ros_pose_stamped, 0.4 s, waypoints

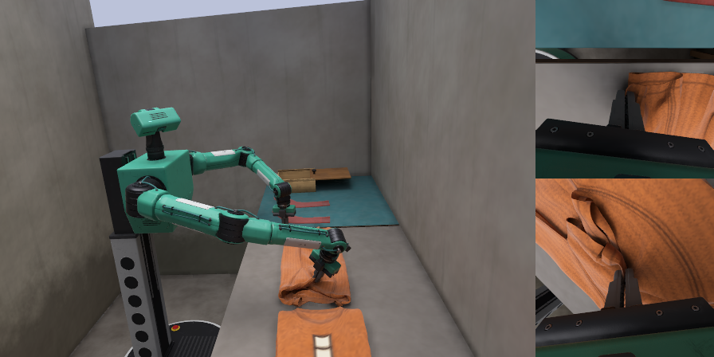R 716 -228 38, -35 30 -89, 68 -57 -46, 4. L 567 276 30, 1 1 -100, 98 -17 1, 2. Base. Camera 722 -1559 840, -12 95 -28, 99 10 -8
right_pose: {position: {x: 0.7158, y: -0.2276, z: 0.0379}, orientation: {x: -0.882, y: -0.408, z: 0.098, w: 0.216}}
right_gripper: {position: 0.0037}
left_pose: {position: {x: 0.5674, y: 0.2756, z: 0.0296}, orientation: {x: 0.766, y: 0.642, z: 0.006, w: 0.000}}
left_gripper: {position: 0.0020}
base: {forward: 0.0000, left: 0.0000, turn_left: 0.000}

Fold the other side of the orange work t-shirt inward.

right_pose: {position: {x: 0.7152, y: -0.2278, z: 0.0379}, orientation: {x: -0.882, y: -0.407, z: 0.099, w: 0.216}}
right_gripper: {position: 0.0016}
left_pose: {position: {x: 0.5491, y: 0.2759, z: 0.0233}, orientation: {x: 0.766, y: 0.643, z: 0.006, w: -0.001}}
left_gripper: {position: 0.0013}
